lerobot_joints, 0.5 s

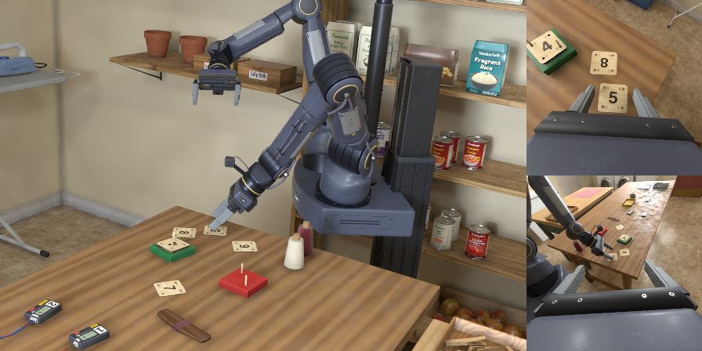R joints -17 16 -13 106 54 62 72, 431 -24 288, 6 89 -46, 99 -9 -5, 110. L joints 51 30 35 139 22 -30 118, 421 264 35, 65 -6 -76, -9 -100 0, 71. Torso joints 478. Camera 469 1885 738, -10 -94 -33, -99 8 7
{"right_j1.pos": -16.8, "right_j2.pos": 16.3, "right_j3.pos": -13.1, "right_j4.pos": 106.2, "right_j5.pos": 53.6, "right_j6.pos": 62.5, "right_j7.pos": 72.4, "right_grip.pos": 100, "left_j1.pos": 50.9, "left_j2.pos": 30.2, "left_j3.pos": 34.8, "left_j4.pos": 138.8, "left_j5.pos": 21.6, "left_j6.pos": -29.7, "left_j7.pos": 117.6, "left_grip.pos": 64, "t1.pos": 477.8}

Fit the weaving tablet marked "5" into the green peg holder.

{"right_j1.pos": -16.8, "right_j2.pos": 16.3, "right_j3.pos": -13.1, "right_j4.pos": 106.1, "right_j5.pos": 53.6, "right_j6.pos": 62.5, "right_j7.pos": 72.4, "right_grip.pos": 100, "left_j1.pos": 51.8, "left_j2.pos": 35.8, "left_j3.pos": 33.9, "left_j4.pos": 138.3, "left_j5.pos": 18.3, "left_j6.pos": -33.6, "left_j7.pos": 117.3, "left_grip.pos": 62, "t1.pos": 477.8}
